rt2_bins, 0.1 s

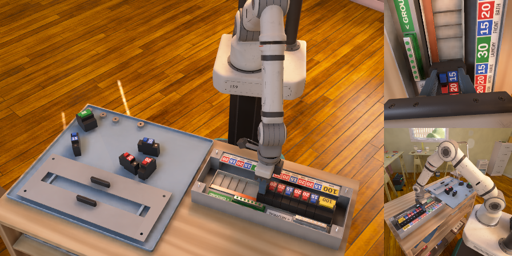R 591 106 874, 0 0 -100, -98 22 0, 39. Base. Camera 1563 72 2003, -72 -14 -68, -18 98 -2

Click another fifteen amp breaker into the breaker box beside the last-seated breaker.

0 128 128 125 128 128 128 252 128 128 128
